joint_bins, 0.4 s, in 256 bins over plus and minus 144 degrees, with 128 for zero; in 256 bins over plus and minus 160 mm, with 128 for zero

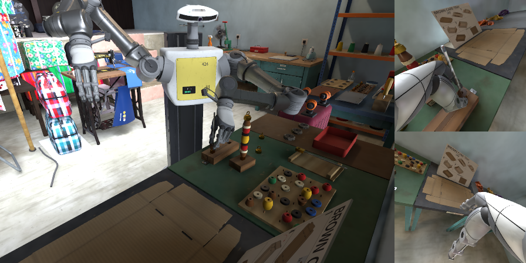R joints 30 147 -46 117 -33 34 162, 423 -473 1079, 0 0 -100, 100 0 0, 104, tips 9 -10 133, 25 112 135, 7 113 135, -11 113 131. L joints 67 32 -69 130 35 -89 108, 531 -80 870, -2 -35 -94, -100 6 0, 14, tips 15 -30 134, 17 -73 135, 7 -47 74, -11 -44 66. Torso joints 583. Base. Camera 1236 -409 1305, -84 31 -44, 34 94 1

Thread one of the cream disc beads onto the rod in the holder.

128 128 128 128 128 128 128 255 128 128 128 128 128 128 128 128 128 128 128 128 128 129 128 128 128 128 128 52 128 129 128 127 127 128 127 128 132 128 129 132 128 128 128 128
